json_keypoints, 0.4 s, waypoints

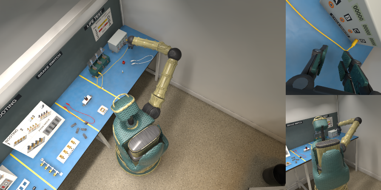R 813 -516 98, 43 -17 -89, 64 -64 43, 39. Base. Camera -419 204 1847, 35 -25 -90, -59 -80 -1
{"arm": {"points": [762.0, -495.8, 204.6, 794.2, -497.0, 85.2, 832.1, -535.1, 110.7]}, "base": [0.0, 0.0, 0.000]}

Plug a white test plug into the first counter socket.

{"arm": {"points": [727.5, -478.9, 206.7, 736.6, -477.2, 82.6, 790.7, -508.3, 103.6]}, "base": [0.1, 0.0, 0.000]}
